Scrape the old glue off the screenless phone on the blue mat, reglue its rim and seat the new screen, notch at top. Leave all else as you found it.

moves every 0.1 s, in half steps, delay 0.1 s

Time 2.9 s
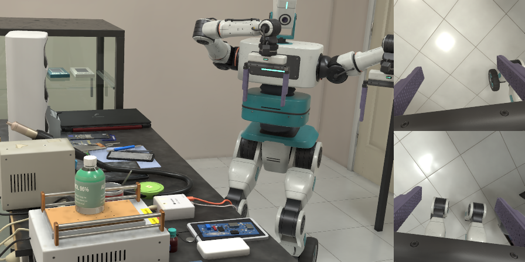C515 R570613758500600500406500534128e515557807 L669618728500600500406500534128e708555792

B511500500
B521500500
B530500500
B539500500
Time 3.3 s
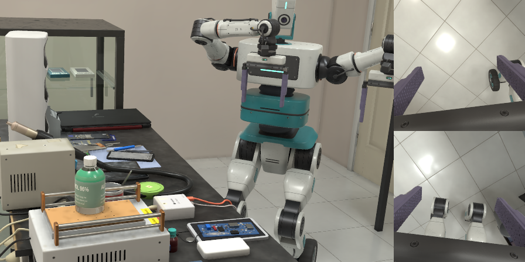C515 R567613750500600500406500534128e511557799 L666618720500600500406500534128e705555784

B546500500
B553500500
B558500500
B562500501
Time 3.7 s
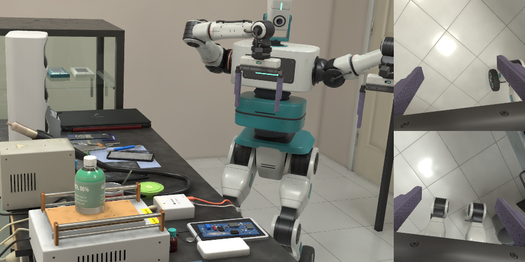C515 R559613728500600500406500534128e503557778 L658618698500600500406500534128e697555763

B565500501
B567500500
B567500500
B566500500
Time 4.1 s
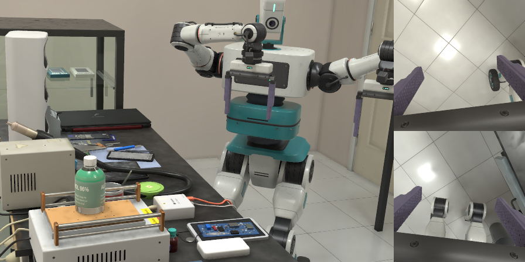C515 R549613700500600500406500534128e493557750 L648618670500600500406500534128e687555735

B564500500
B561500500
B556500500
B550500500
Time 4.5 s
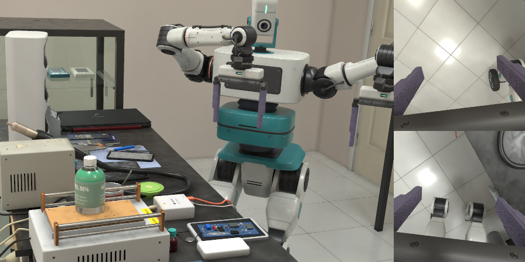C515 R540613675500600500406500534128e484557724 L639618645500600500406500534128e678555709

B542500501
B535500501
L500498502 B527500500
B518500500
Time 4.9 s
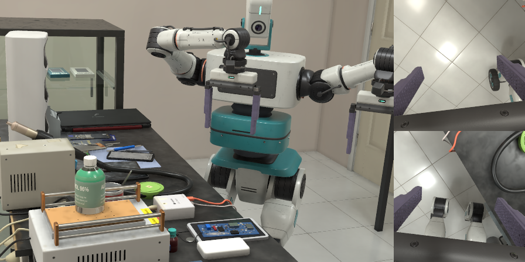C515 R535613659500600500406500534128e479557708 L634618630500600500406500534128e672555694

hold
B501500497
B500500489
B501500479
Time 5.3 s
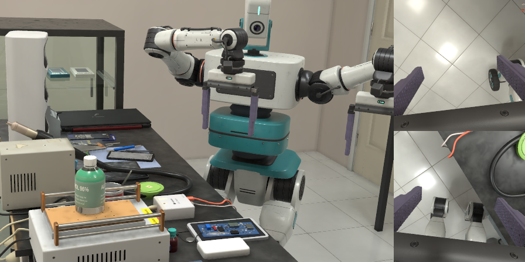C515 R533613658500600500406500535128e477557708 L631618627500600500406500535128e671555691

L498502498 B501500470
L498500500 B502500461
R498500500 B502500453
B502500445
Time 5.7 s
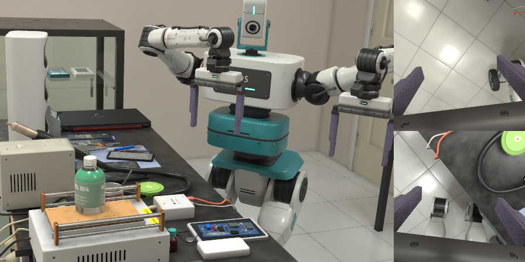C515 R520613662500600500411500546128e471557718 L614618619500600500411500546128e661555678

L498500500 B502500439
B502500433
R500500502 B502500428
B502500425
